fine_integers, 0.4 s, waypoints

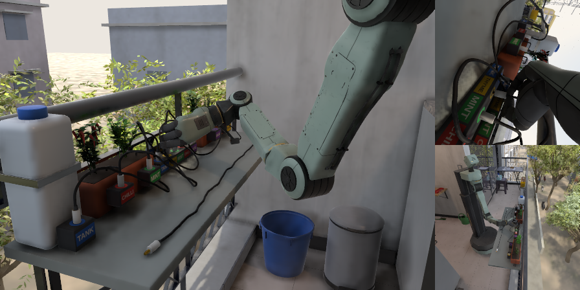R 676 18 77, 85 34 -40, -37 93 0, 0, tips 21 49 125, 25 67 129, 8 53 78, -13 50 69. Base. Camera -155 613 371, 68 -68 -28, -70 -71 0
67612,1819,7725,-3804,19574,2450,0,2093,4926,12516,2478,6685,12936,831,5292,7820,-1349,5002,6941,0,0,0

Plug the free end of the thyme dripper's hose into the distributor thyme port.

67624,1719,4740,-3381,19713,2252,0,2693,7326,10916,3078,3985,10936,831,5393,7619,-1349,5102,6741,1,0,-1
